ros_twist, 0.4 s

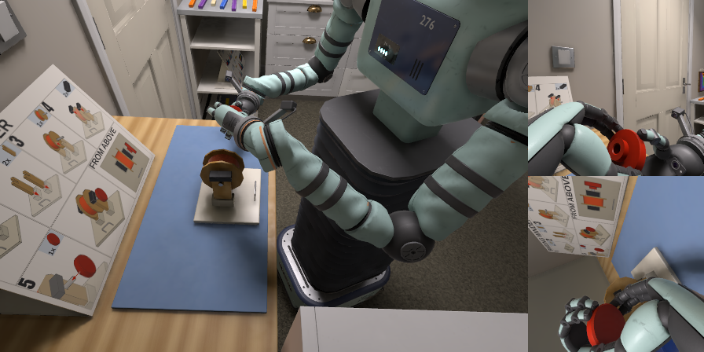R 405 -103 153, 26 73 63, 58 41 -71, 46, tips 12 10 105, 20 68 105, 5 68 105. L 408 -95 162, -27 -74 -61, -77 55 -32, 44, tips 12 -10 104, 20 -66 105, 6 -67 105. Base. Camera 540 411 548, -26 -61 -75, -93 36 4

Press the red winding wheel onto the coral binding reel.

right_twist: {linear: {x: 0.000, y: 0.000, z: 0.000}, angular: {x: 0.00, y: 0.00, z: 0.00}}
right_gripper: {position: 0.030}
right_thumb: {thumb_x: 0.002, thumb_y: 0.004, thumb_z: -0.001}
right_index: {index_x: 0.000, index_y: -0.005, index_z: -0.001}
right_middle: {middle_x: 0.001, middle_y: -0.008, middle_z: 0.000}
left_twist: {linear: {x: 0.000, y: 0.000, z: 0.000}, angular: {x: 0.00, y: 0.00, z: 0.00}}
left_gripper: {position: 0.048}
left_thumb: {thumb_x: -0.007, thumb_y: 0.081, thumb_z: 0.020}
left_index: {index_x: 0.006, index_y: -0.046, index_z: 0.007}
left_middle: {middle_x: 0.001, middle_y: -0.046, middle_z: 0.013}
cmd_vel: {linear: {x: 0.000, y: 0.000}, angular: {z: 0.000}}
